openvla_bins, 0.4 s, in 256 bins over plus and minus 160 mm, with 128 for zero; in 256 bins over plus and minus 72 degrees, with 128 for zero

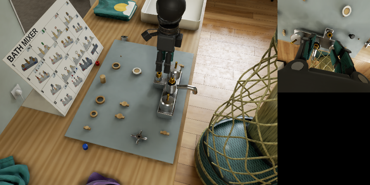R 96 -111 898, 1 62 78, 26 -76 60, 54. Camera 797, 0 -63 -78

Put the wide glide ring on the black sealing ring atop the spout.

85 119 183 127 127 129 123
